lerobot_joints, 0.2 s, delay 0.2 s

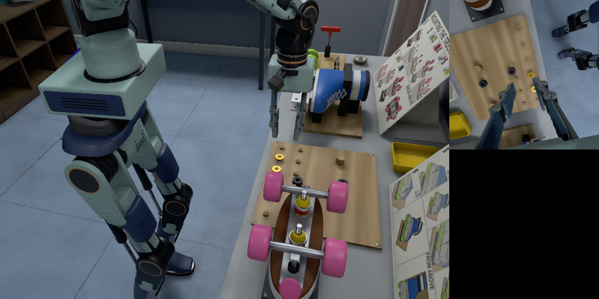R joints -129 -55 -117 117 -64 54 -37, 461 -20 168, 0 -1 -100, -100 9 0, 40. Torso joints 438. Base. Camera 462 -741 684, -17 76 -63, 98 18 -4
{"j1.pos": -128.8, "j2.pos": -54.6, "j3.pos": -116.7, "j4.pos": 116.7, "j5.pos": -64.4, "j6.pos": 54.3, "j7.pos": -36.6, "grip.pos": 29, "t1.pos": 438.4, "forward.pos": 0.0, "left.pos": 0.0, "turn_left.pos": 0.0}

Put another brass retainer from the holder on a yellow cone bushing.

{"j1.pos": -141.3, "j2.pos": -60.5, "j3.pos": -124.1, "j4.pos": 117.4, "j5.pos": -73.8, "j6.pos": 48.6, "j7.pos": -21.7, "grip.pos": 29, "t1.pos": 438.3, "forward.pos": 0.0, "left.pos": 0.1, "turn_left.pos": 0.0}
